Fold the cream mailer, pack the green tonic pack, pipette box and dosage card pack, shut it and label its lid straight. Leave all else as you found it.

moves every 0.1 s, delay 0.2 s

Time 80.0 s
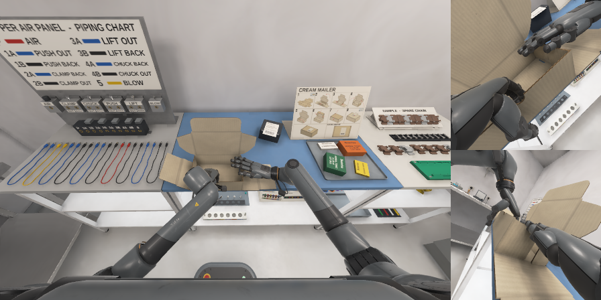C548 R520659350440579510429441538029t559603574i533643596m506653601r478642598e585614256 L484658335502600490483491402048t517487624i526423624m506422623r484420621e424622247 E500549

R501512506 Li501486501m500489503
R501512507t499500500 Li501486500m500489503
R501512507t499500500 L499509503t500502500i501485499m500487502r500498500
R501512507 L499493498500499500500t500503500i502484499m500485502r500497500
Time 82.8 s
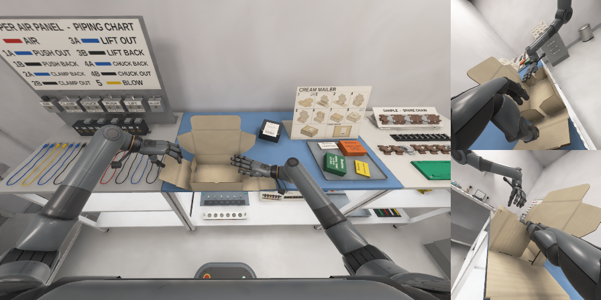C548 R520659351440579512429440537028t557603574i533643596m506653601r478645596e584614256 L437626346525596507405526481058t516490624i527416625m506416625r484417621e390600256 E500549

Rr501491510 L450512497503507494500
L462520501503506495500
Rt503499500 L475530504503504496500
L487541507504504496500
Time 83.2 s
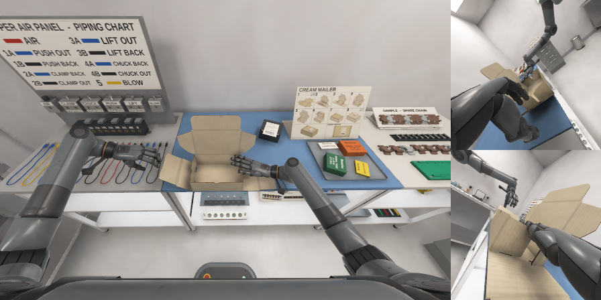C548 R520659351440579512429440537028t558603574i533643596m506653601r478645597e584614256 L415630344536593510407536493058t516490624i527416625m506416625r484417621e388598255 E500549

Rt503499500 L494544508504503497500
Rt503499500r501492509 L499528506502502499500
Rt503498500 L500510503501501500500
Rt502499500r501491510 L500502502
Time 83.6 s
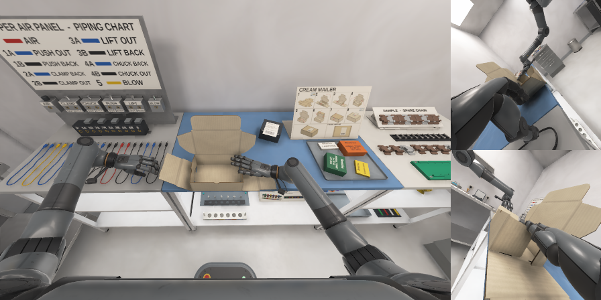C548 R520659351440579512429440537029t559603574i533643596m506653601r478645597e584614256 L410646346542590514410543500057t516490624i527416625m506416625r484417621e392600261 E500549

Rt502499500r501490510
hold
hold
Rt502500500 L500502503
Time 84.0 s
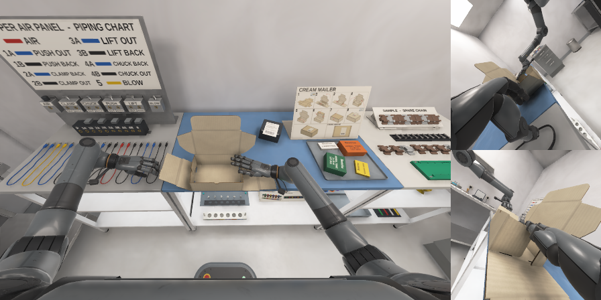C548 R520659351440579512429440537029t559603574i533643596m506653601r478643598e584614256 L410647346542590514410543501057t516490624i527416625m506416625r484417621e392600262 E500549

Rt501500500 L500502504
Rt501499500 L500502504
Rt503499500
Rt501499501
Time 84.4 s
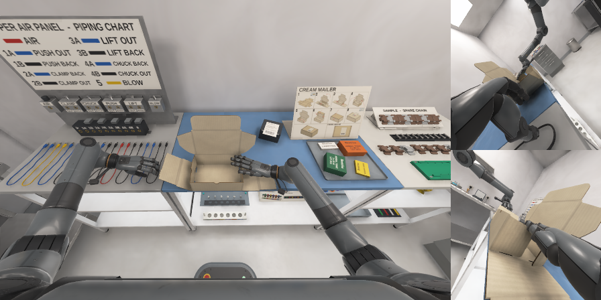C548 R520659351440579512429440537028t559603574i533643596m506653601r478643598e584614256 L410647347542590514409542501057t516490624i527416625m506416625r484417621e393600262 E500549

hold
Rr501494507 L504500503r500501500
Rt502499500 L517495506502499500500t501496500i500503500m500502499
Rr501494507 L530490508503498500500t500499500i500502500m500502500
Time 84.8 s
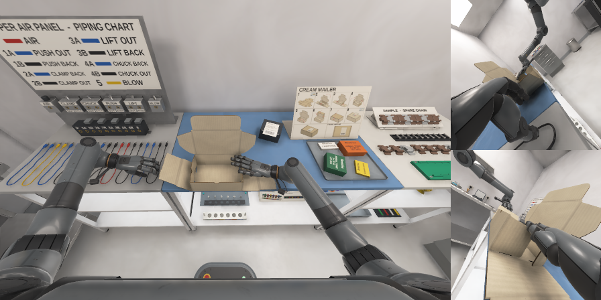C548 R520659351440579512429440537028t558603574i533643596m506653601r478643598e584614256 L410647347542590514409542501057t516490624i527416625m506416625r484417621e393600262 E500549

Rr501493508 L536487509504497500500t500495500i500503500m500502500
L538487509505497500500t500501500i500499500m500501500
L537488509505498500500t500501500i500499500m500499500
L537488509505498500500i500499500m500499500
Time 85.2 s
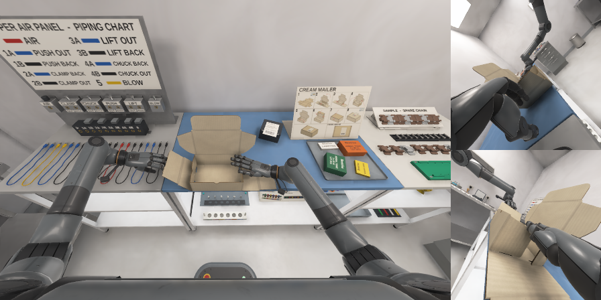C548 R520659351440579512429440537028t557603574i533643596m506653601r478645596e584614256 L423643350541589520409542500052t517487624i527419625m506418625r484418621e394603259 E500549

Rt502500500 L538489509507496500500
L538489508508496500500t500499500r500501500
Rt502499500 L536490505508496502500t500495500i500503500m500502500
Rt503499500r501491509 L535493503509496504500t501491500i500505500m500503500
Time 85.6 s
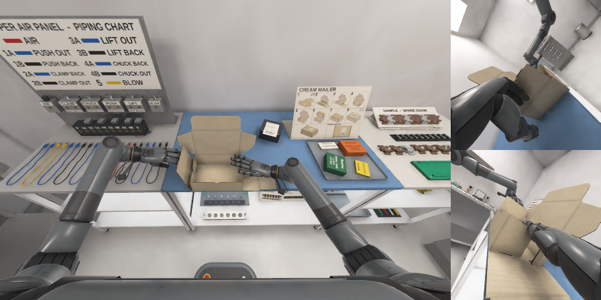C548 R520659351440579512429440537028t558603574i533643596m506653601r478646596e584614256 L439637353540586531409542500054t517488624i527418625m506418625r484418621e398608255 E500549

Rt501499500i500499501 L532498501509496507500t500501500i500501500m500501500
Rt501500500r501491509 L529503500509497509500m500499500
Rt501500500r501492508 L525509500508497510500i500495500
Ri500501500r501494507 L522515501508498510500t500502500i501491501
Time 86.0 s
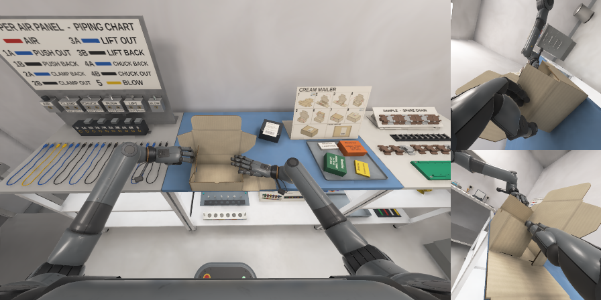C548 R521659351440579512429441537028t559603574i533642597m506653601r478643598e584614256 L455634354529584546405532500046t517486624i526426624m506420625r484418621e402612249 E500549

L517520501506499510500i501490501
L511523501505499510500t500499500m500501500r500502500
Rt502499500 L506523502504499510500
L503521502502500509500t500496500i500502500m500503500r500503500
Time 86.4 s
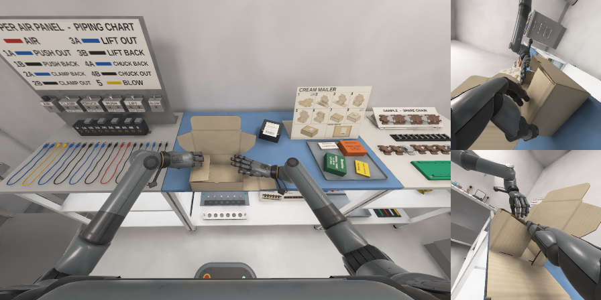C548 R520659351440579512429440537028t558604574i533643596m506653601r478645596e584614256 L462641353515582555402518500052t517488624i527418625m506419625r484419621e404614246 E500549

L500519502501500508500i500504500m500503500r500503500
R501511499 L498517502500500507500t500495500i500499500m500505500r500505500
R501508498494499499500 L497514502499500507500t500496500i500498500m500504500
R500505497493499499500t503499501 L497511502499499507500t500495500i500504500m500501500
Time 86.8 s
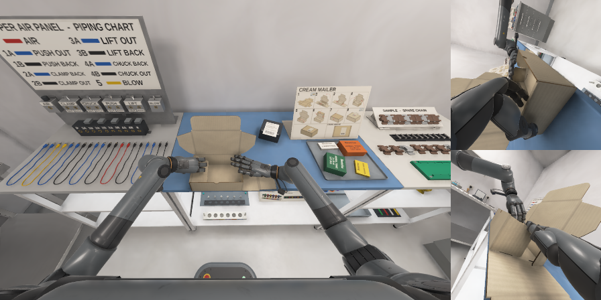C548 R520659351440579512429441537028t557604574i533643597m506653601r478644597e584614256 L462647353507581558400508500047t517484624i527418625m506422625r485422621e405614246 E500549

R500503497493500498500 L497510502500500507500t500496499
R501502497494500498500t499500500 L498508502500500506500t500495499i499507500m500501500r500503500
R501503497495500499500t500500499 L498506501500500504500t500496499i500506499m500502499r500504500
Rt498501500 L498504501500500502500t500497500m500503500
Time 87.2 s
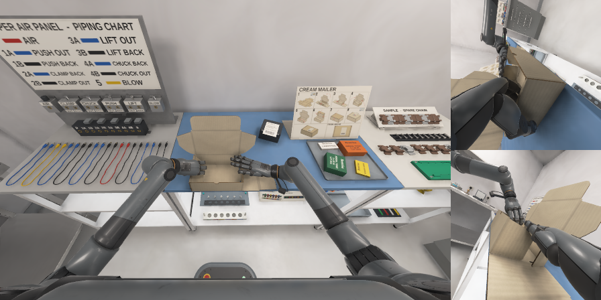C548 R520658349441580508428443540030t560602574i533643597m506653601r478642599e586613255 L461652353498582557400497500039t517478623i527420625m506425625r485426621e406614247 E500549

R501505499i500497503r501495505 L498503501t500497500i500504500m500503500r500502500
Ri500499500 L498502501t500497500i500504500r500502500
Rt501500500i500501499r501496504 L497501501t500496499i500505500m500503499r500502500
Rt501500500r500497503 L497501501t500495499i500506499m500503499r500503500
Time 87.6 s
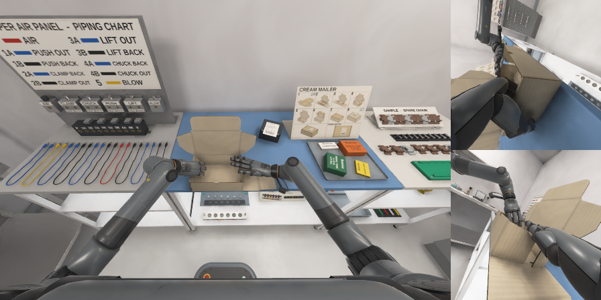C548 R520658349441580507428444540028t559603574i533641599m506653601r478641600e586613255 L460653353496582558400495500032t517474623i526424624m506428624r485430621e406614247 E500549

Rt499501500r500498502 Lt501495499i499506499m500504499
Rr500498502 Lt501495499i499506499
Rr500498502 Lt501495499i499507499m500504500r500501500
Rt498501500r500498502 Lt500494499i499507499r500502500
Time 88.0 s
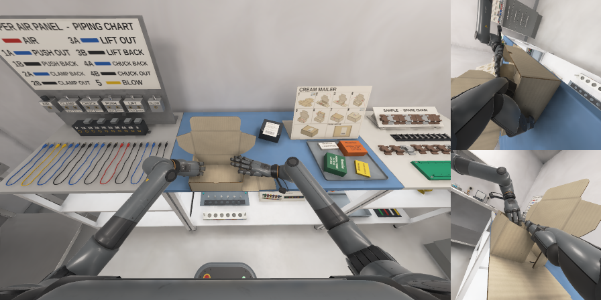C548 R520658349441580506428444540029t559603574i533643597m506653601r478642599e586613255 L459653353496582557400495500023t518469622i526427624m506431624r486432621e405614246 E500549

Rt499500500 Lt500494498i499507499m500504499
Lt500492498i499508499m500504499r500502500
Lt501491498i499509499m500505499
Lt501490497i499510498r500501500
Rr500498503 Lt501488497i499510498m500506499r500501500
